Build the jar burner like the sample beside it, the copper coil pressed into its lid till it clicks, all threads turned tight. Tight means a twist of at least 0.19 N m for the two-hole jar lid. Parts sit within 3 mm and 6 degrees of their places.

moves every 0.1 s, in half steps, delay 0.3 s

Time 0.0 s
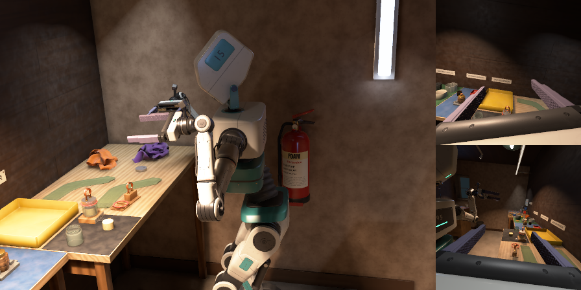C519 R425650820475507403403506525128e487705882 L415625691403507523520471594128e482690648

hold
R500494500 L500494500
R500482500e500482500 L500482500e500482500
R500466500e500464500 L500466500e500466500
R500452500e498454501 L500454500e500452497
R500450500e496454501 L500450500e501448494
R500456500e498456501 L500454500e499454498
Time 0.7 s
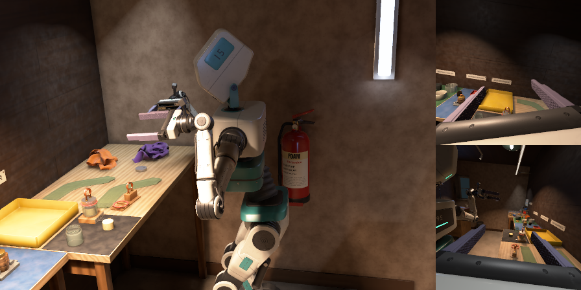C519 R425646820475507403403506525128e487701882 L415621691403507523520471594128e482686648

R500458500e500458500 L500458500e500458500
R500462500e502460499 L500462500e500462503
R500472500e508466497 L500472500e499474508
R500488500 L500488500
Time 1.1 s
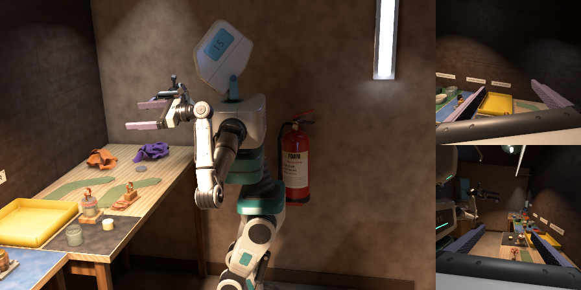C519 R425635820475507403403506525128e486691883 L415610691403507523520471594128e482675647

hold
hold
hold
hold
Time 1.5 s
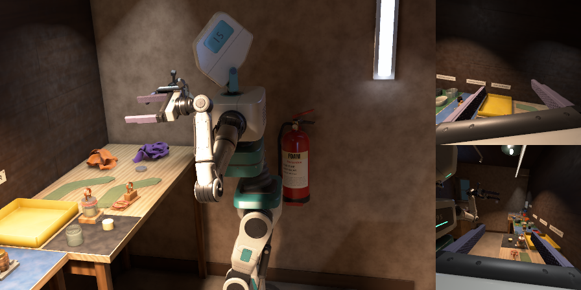C519 R425632820475507403403506525128e487687882 L415607691403507523520471594128e482672648

hold
B500500504
B500500510
B500500517
B500500524
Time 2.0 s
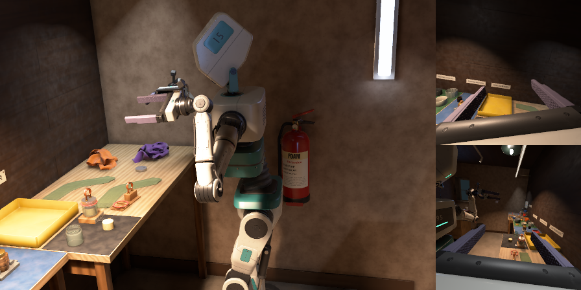C519 R425632820476507403403506525128e487687882 L416607690403507522519471594128e483672648

L502500499 B500500531
B500500537
R499500498 B500500544
B500500550
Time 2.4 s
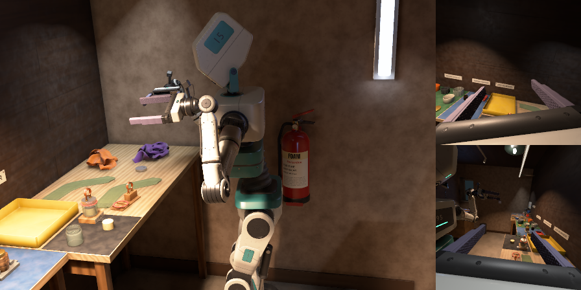C519 R422632813483507402402506518128e479687879 L422607683401507515513471595128e491672645

B500500555
B500500560
R502498499 L502498499 B500500565
B500500570
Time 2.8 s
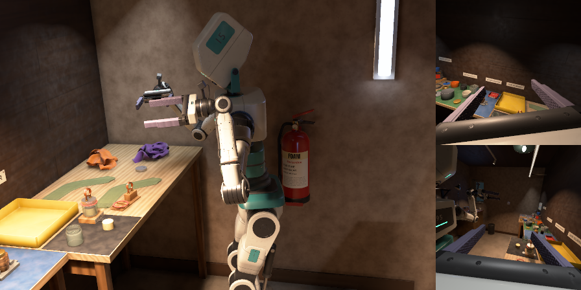C519 R417632797497507400400506503128e464687871 L436607668400507501499471596128e510672641

B500500573
B500500576
B500500579
R499500498 B500500582
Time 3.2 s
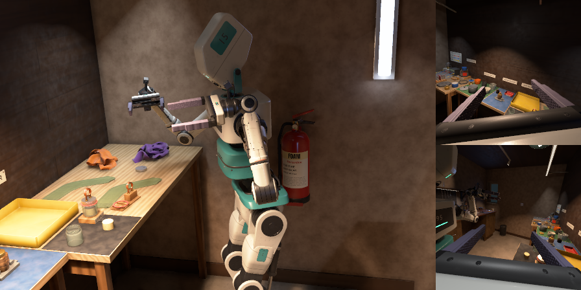C519 R414632773518507402402506482128e445687856 L460607652402507480479471593128e538672641

L502500499 B500500583
R500500500500500500500 B500500584
B500500584
B500500583
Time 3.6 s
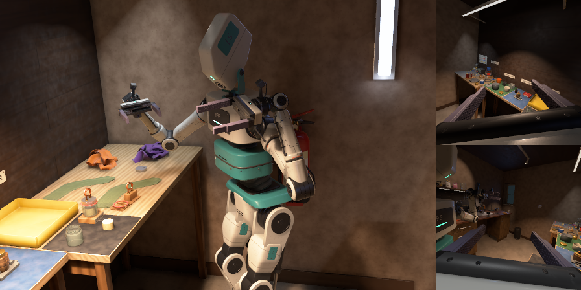C519 R417632746542507409409506459128e426686833 L492607639410507457457471585128e570672648

B500500582
B500500581
B500500579
B500500577
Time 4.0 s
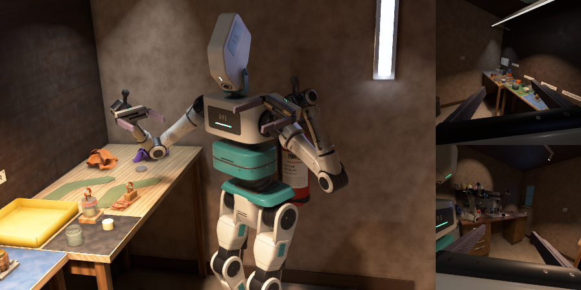C519 R427632719563507423423506437128e414686806 L526607635424507435437471572128e599672663

B500500574
B500500569
B500500565
L497500500 B500500560
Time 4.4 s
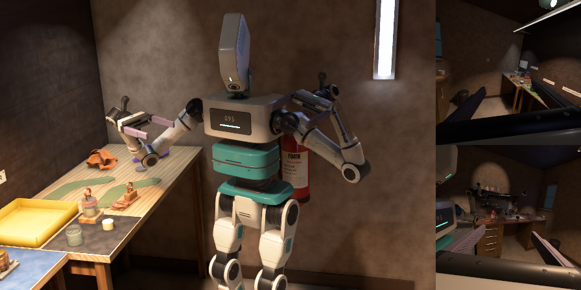C519 R442632697580507440440506421128e409686779 L558607639441507419422471555128e623672683

B500500555
R498500501 B500500549
B500500544
B500500538
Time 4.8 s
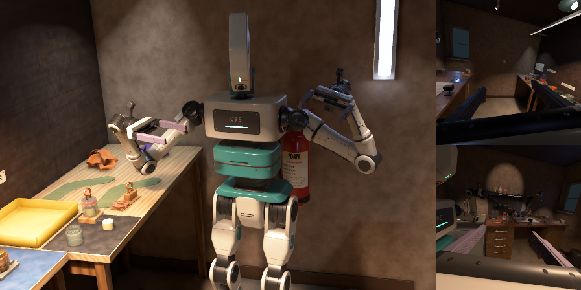C519 R458632683589507456455506411128e410686757 L582607647457507410413471539128e638672702

B500500531
L499500498 B500500524
R498500501 B500500517
L497500500 B500500510
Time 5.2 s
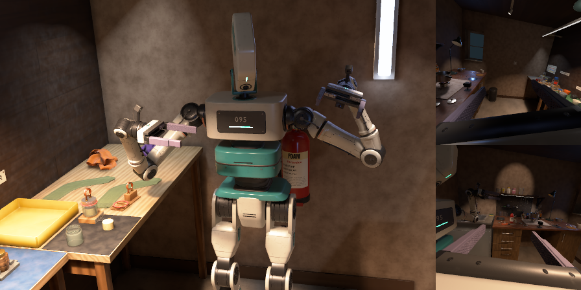C519 R469632676594507466466506406128e413686744 L597607654468507405409471529128e645672716

B501500503
R497500500 L499500498 B508500500
B520500499
B533500500
